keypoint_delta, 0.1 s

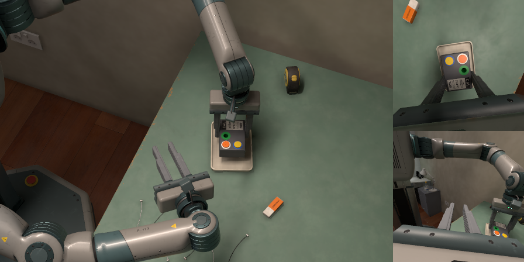R -82 1344 812, -36 22 91, 93 8 35, 27. L 95 1528 983, 0 100 -1, -100 0 2, 70. Camera 1573, 0 84 54, 100 0 0

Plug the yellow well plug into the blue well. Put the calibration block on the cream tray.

R500500500 L500504500511501500491501500
